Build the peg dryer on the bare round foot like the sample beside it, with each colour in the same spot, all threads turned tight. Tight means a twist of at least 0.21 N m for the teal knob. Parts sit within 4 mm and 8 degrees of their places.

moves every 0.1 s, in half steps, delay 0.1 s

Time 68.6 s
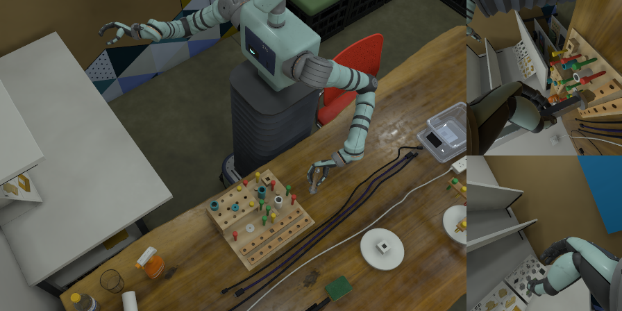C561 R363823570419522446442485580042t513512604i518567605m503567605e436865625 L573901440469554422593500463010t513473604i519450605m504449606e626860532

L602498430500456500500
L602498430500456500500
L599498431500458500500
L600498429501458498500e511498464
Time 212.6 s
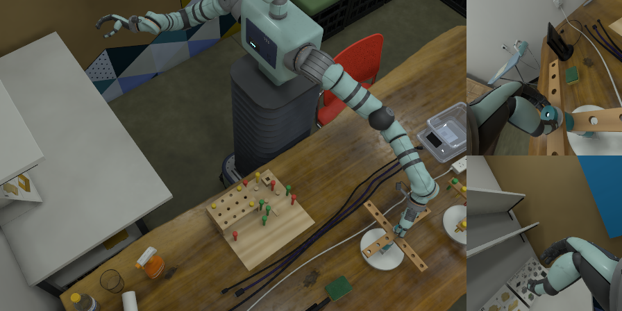C561 R363813569419523446442485580042t513512604i518567605m503567605e436854627 L643896391500600500541500591024t512479604i519443605m503442605e626838477

L499494502m500503499
Li500504499
Lt499494499i500503499
hold
Lt500495499
Lt500497500i500502500m500502500
L499494502500498500500t500499500i500501500m500501500
L499494502500494500500t500501500i500499500m500499500
L499496502500490500500t500501500i500498500m500498500
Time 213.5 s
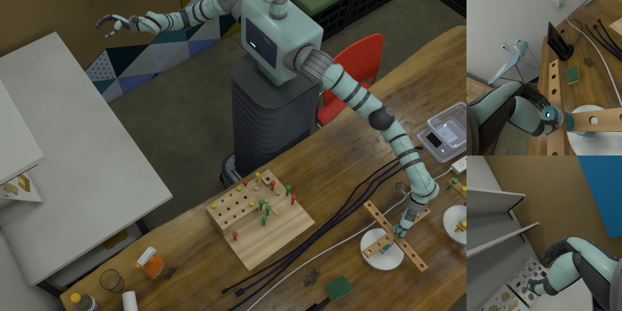C561 R363813569419523446442485580042t513512604i518567605m503567605e436854626 L643895391500600500540500592026t512481605i518442605m503442605e626838477

L499496502501474498500t500502500i500498500m500497500
L499496502501440498500t500503500i500497500m500497500
L499496504500412500500t500506500i500494500m500495500e533474545
L494496505498406501500t500505500e516492530
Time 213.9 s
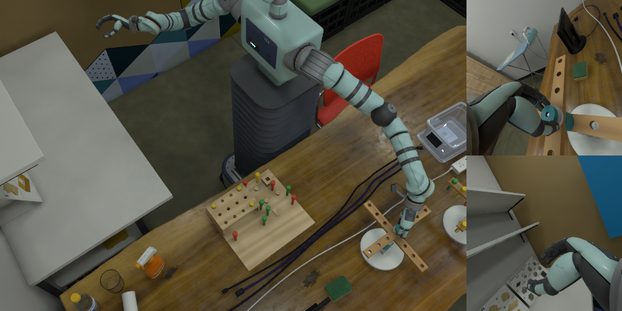C561 R363813569419523446442485580042t513512604i518567605m503567605e436854626 L643896391501600501516498599030t512482605i518440605m503439606e630836482

L494496500498404501500t500503500i499496500e496516507
L499496498498400499500i499499500
L501498496501396498500
L501496496501394498500
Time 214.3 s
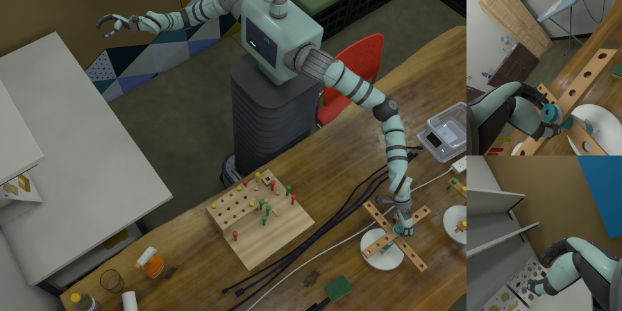C561 R363813570419522446442485580042t513512604i518567605m503567605e436854627 L643896392499600501447499585039t512487605i518434605m503435606e630838484

L501496498501394498500
L500496500501392498500
L502496501501394498500
L500496500502404499500
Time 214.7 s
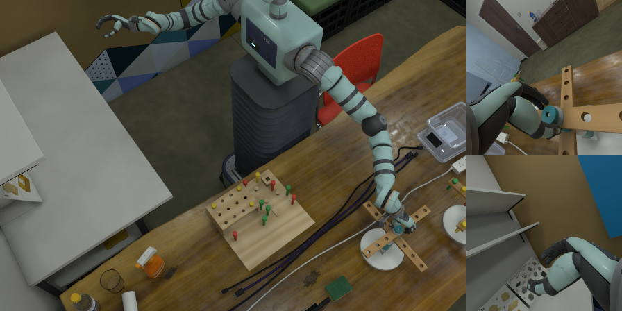C561 R363813569419523446442485580042t513512604i518567605m503567605e436854626 L643895391499600499402500521039t512487605i517435605m503435606e618844471

L499498502502412501500
L498498506502434501500
L496496507502468501500
hold
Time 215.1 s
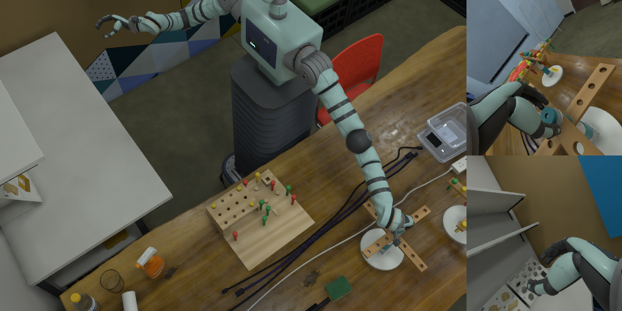C561 R363813569419523446442485580042t513512604i518567605m503567605e436854627 L643896390500600499409500459039t512487605i517435605m503435606e602839452

hold
hold
hold
L499498502
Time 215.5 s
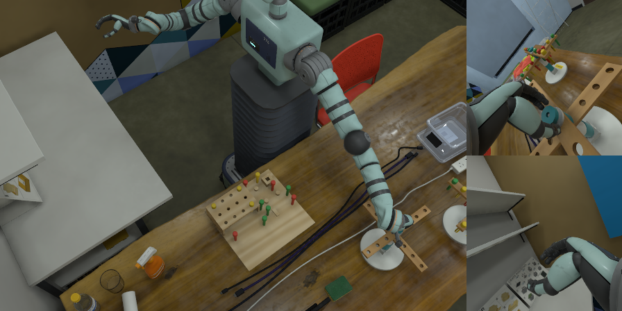C561 R363813569419523446442485580042t513512604i518567605m503567605e436854627 L643895391500600500410500456039t512487605i517435605m503435606e600838451

hold
L499498502
hold
hold
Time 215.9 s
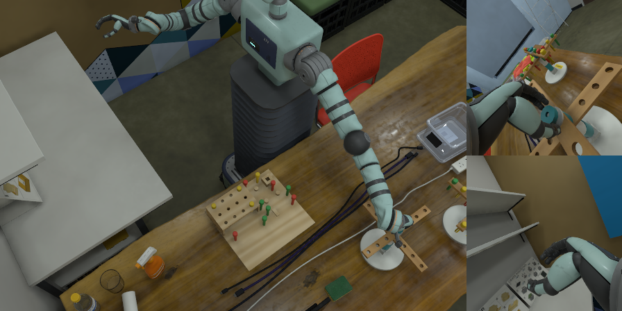C561 R363813569419523446442485580042t513512604i518567605m503567605e436854627 L643896390500600500410500456039t512487605i517435605m503435606e600838451

hold
Lt501494500i500505500m500506500
L501496504
Lt501493500i500505500m500506500
Lt500495500i500505500m500504500
Lt500496499i500502500m500501499
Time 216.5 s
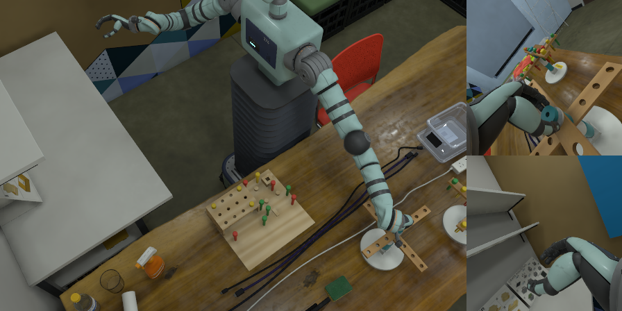C561 R363813569419523446442485580042t513512604i518567605m503567605e436854627 L643896391500600500410500456029t513482605i517439605m503440606e600839451

Lt500492498i500504499m500502499
Lt501487496i500506498m500503498
Li500507498m500504499
L499494502500520500500t501487497i500509498m500506499
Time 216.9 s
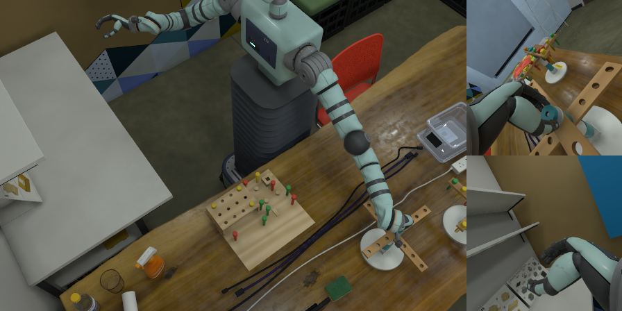C561 R363813569419523446442485580042t513512604i518567605m503567605e436854627 L643896391500600500410500456025t513479604i518441605m503441605e600839451

L499494502500554500500
L501494504500578500500
L500496506500594500500m501505498e585512594
L498496506499604502500
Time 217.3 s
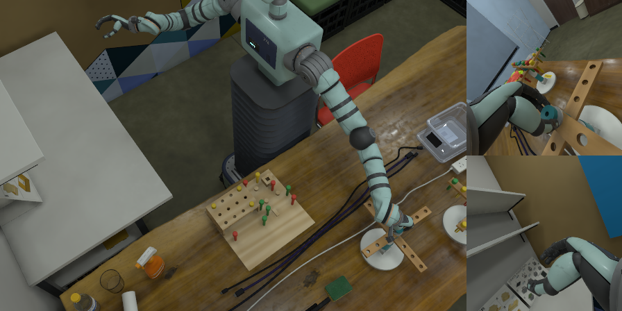C561 R363813569419523446442485580042t513512604i518567605m503567605e436854627 L643896390500600500401500489024t514479604i518442605m503442605e610845462

L498496506499608502500t499489498i499506499
L499496504499610502500t498490498i499505499m501503499
L499496504499610502500
L499496504499608502500t498492498
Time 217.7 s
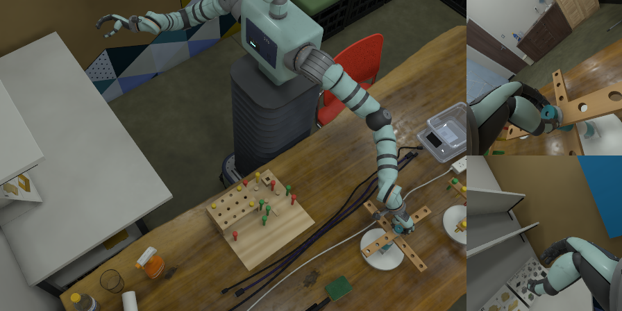C561 R363813569419522446442485580042t513512604i518567605m503567605e436854627 L643896391500600501423500563024t514479605i518442605m503442605e626841480

L501496504499604502500i500505499
L503496503499600502500t498493498i500504499
L504496501498600501500
L502496499498602501500
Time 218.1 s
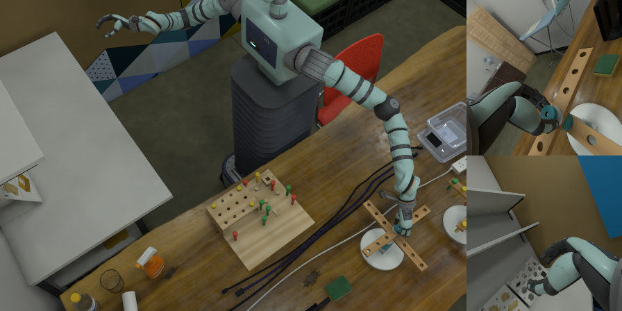C561 R363813569419522446442485580042t513512604i518567605m503567605e436854627 L643896392500600502491498600024t514479605i518442605m504442605e632835485

L498496499498572501500t498491498i500505499
L496496499498530501500t498490498i500506499m500504499
Lt498491498i500505499
Lt499493498i500504499m500503499
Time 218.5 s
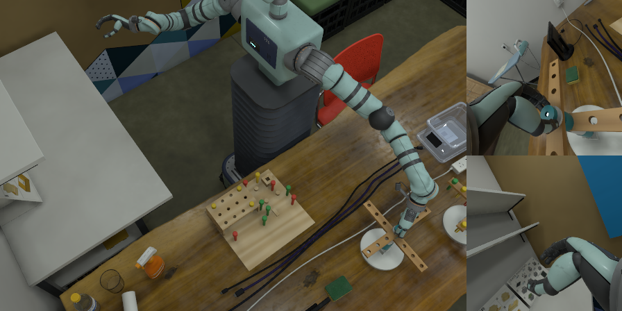C561 R363813569419523446442485580042t513512604i518567605m503567605e436854626 L643896391499600500541500591024t513479604i518442605m504442605e626838477

Lt499494498
Li499503499
L499494502t499493499i499504499m500504499
Lt499492498i499505499
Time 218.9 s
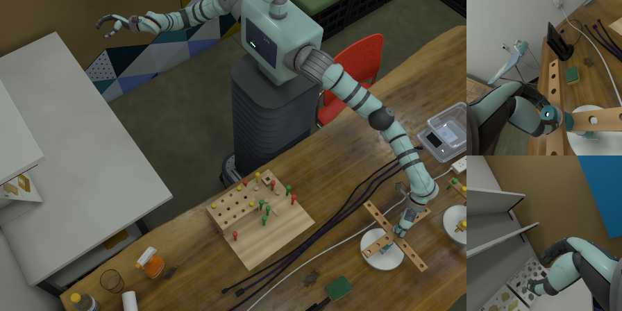C561 R363813569419523446442485580042t513512604i518567605m503567605e436854626 L643896391500600500541500591025t513479604i518442605m503442605e626838476

L499494502t499491498i500505499
hold
L499494502
hold
Lt499495499i500503499m500503499
L499494502500498500500t500499500i500501500m500501500
L499494502500494500500t500501500i500499500m500499500
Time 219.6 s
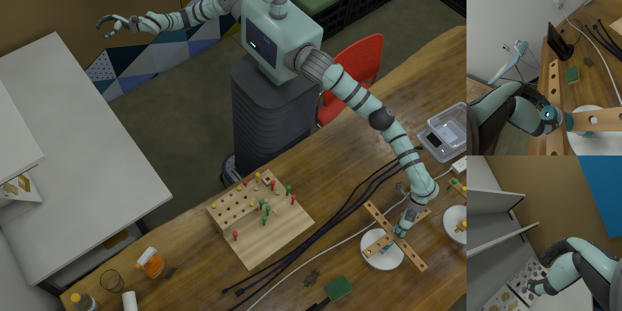C561 R363813569419523446442485580042t513512604i518567605m503567605e436854626 L643896391500600500540500591025t513479604i518442605m503442605e626838476

L499494502500490500500t500501500i500498500m500498500
L499494504501474498500t500502500i500497500m500497500
L501496502501440498500t500502500i500497500m500497500
L499498504500414500500t500505500i500495500m500495500e532472541
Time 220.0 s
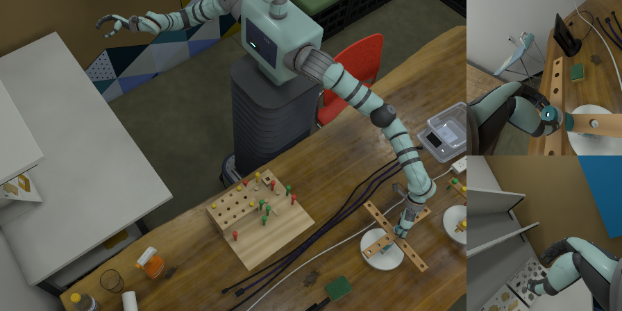C561 R363813569419523446442485580042t513512604i518567605m503567605e436854626 L643896391500600501524499597029t513481605i518439605m503439606e628838479

L495498503499406502500t500505500e516490525
L496496501498404501500
L499496498498400499500e483526487
L501494496499396498500
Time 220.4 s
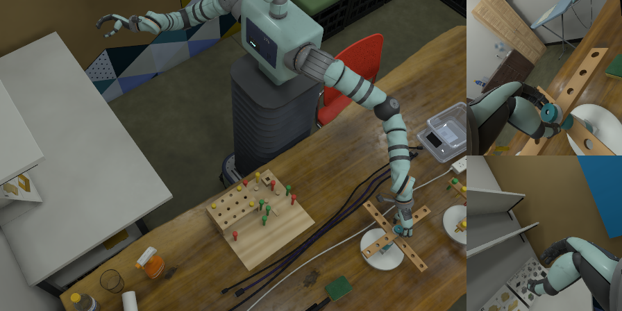C561 R363813570419522446442485580042t513512604i518567605m503567605e436854627 L643896391499600500447499585039t513486605i518435605m503435606e630837484

L501496498501394498500
L501496498501392498500
L502496501501392498500
L501496502502396499500
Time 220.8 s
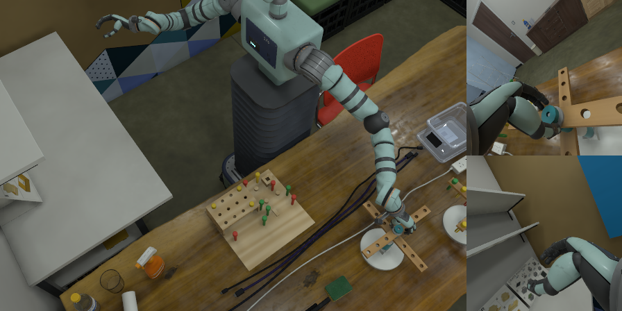C561 R363813569419523446442485580042t513512604i518567605m503567605e436853627 L643896391499600499405500531039t513486605i518435605m503435606e623843475

L499496502502404501500
L498498501502410501500
L497498503502434499500
L496496507502470499500
